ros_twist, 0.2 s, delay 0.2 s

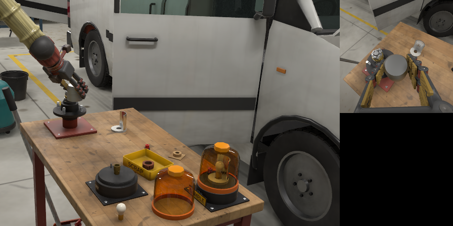R 508 166 192, 43 55 -72, 79 -61 1, 55. Camera 378 -1473 723, 28 89 -35, 96 -27 7

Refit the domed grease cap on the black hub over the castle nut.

twist: {linear: {x: -0.025, y: 0.142, z: 0.022}, angular: {x: 0.02, y: -0.01, z: 0.15}}
gripper: {position: 0.030}
